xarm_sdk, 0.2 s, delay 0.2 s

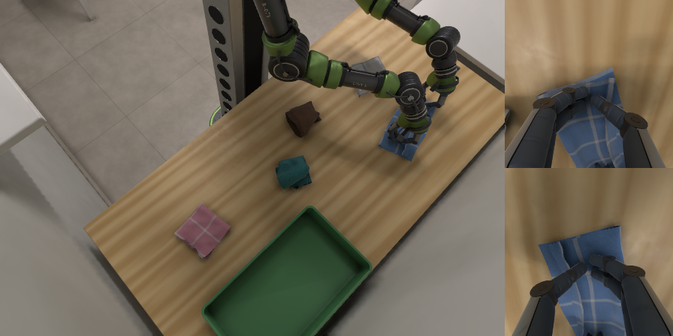R 572 -3 800, 7 0 -100, -100 -3 -7, 3, tips 0 -11 146, 12 10 146, -12 10 146. L 572 181 798, 7 -2 -100, 96 -26 7, 4, tips 0 11 146, 12 -9 147, -12 -10 146. Base. Camera 454 -661 1750, -20 26 -94, 78 63 1
right.set_servo_cartesian([572.3, -3.0, 799.9, -176.1, -0.1, -88.5])
right.set_gripper_position(23)
right.move_thumb(0.0, -11.0, 145.7)
right.move_index(11.5, 9.5, 146.5)
right.move_middle(-11.5, 9.6, 146.5)
left.set_servo_cartesian([572.3, 180.9, 798.4, 176.1, 0.1, 75.0])
left.set_gripper_position(25)
left.move_thumb(0.0, 11.0, 145.7)
left.move_index(11.5, -9.4, 146.7)
left.move_middle(-11.5, -10.2, 146.4)
base.move(0.0, 0.0, 0.0)

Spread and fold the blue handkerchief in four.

right.set_servo_cartesian([576.7, -2.4, 798.4, -177.0, 0.1, -87.8])
right.set_gripper_position(375)
right.move_thumb(0.0, -40.3, 144.8)
right.move_index(11.5, 37.7, 146.5)
right.move_middle(-11.5, 37.7, 146.5)
left.set_servo_cartesian([575.6, 180.3, 796.1, 177.3, -0.1, 74.4])
left.set_gripper_position(408)
left.move_thumb(0.0, 40.4, 144.8)
left.move_index(11.5, -46.9, 144.0)
left.move_middle(-11.5, -39.8, 146.2)
base.move(-0.1, 0.1, 0.0)
